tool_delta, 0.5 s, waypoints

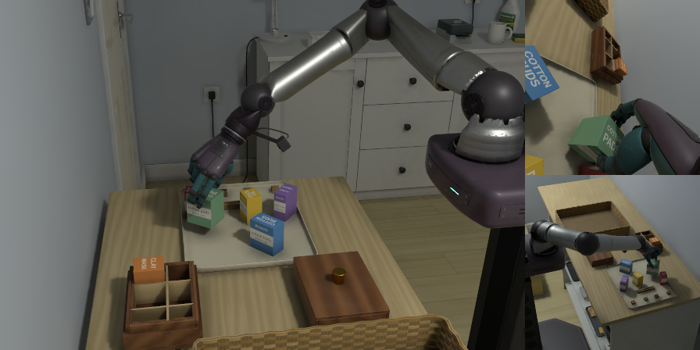R -124 626 1159, -37 91 18, -45 0 -89, 50, tips 15 13 124, 24 78 126, 6 78 125, -10 40 60, -21 40 55. Base. Camera 725, 0 45 90, 100 0 0

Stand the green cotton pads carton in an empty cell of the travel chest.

R483586415513500528485t501512499i499494499m500494499r500501496l500501497
